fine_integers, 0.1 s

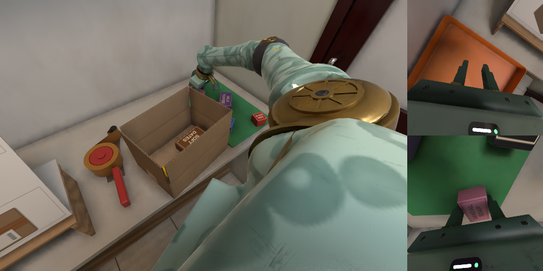R 511 -631 23, 33 -3 -94, 8 100 0, 50. L 389 459 184, 43 -1 -90, 0 -100 1, 32. Base. Head -57 50. Camera 107 -64 548, 34 -54 -77, -84 -54 0
51050,-63141,2262,1151,28062,-212,4979,38941,45923,18352,30600,-2,6852,3187,0,0,0,-10009,8791

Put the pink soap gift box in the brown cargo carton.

51039,-63063,5010,1014,28108,-250,4384,38966,45907,18353,30603,-3,6849,3187,2,-10,-3,-9993,8791
